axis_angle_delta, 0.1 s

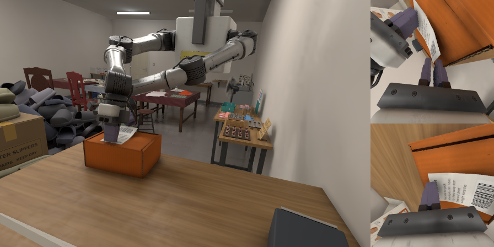R 684 -38 110, 27 5 -96, -94 -19 -28, 0. L 569 -62 133, 45 73 -50, -64 -12 -75, 10. Base. Camera 1099 397 351, -88 -38 -30, -42 90 8

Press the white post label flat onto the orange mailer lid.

right position: -0.1 0.0 -0.4; gripper: 0.0
left position: -2.9 -0.8 0.3; rotation: -0.31 -0.52 -0.79 10.7
base: 0.0 0.0 0.0
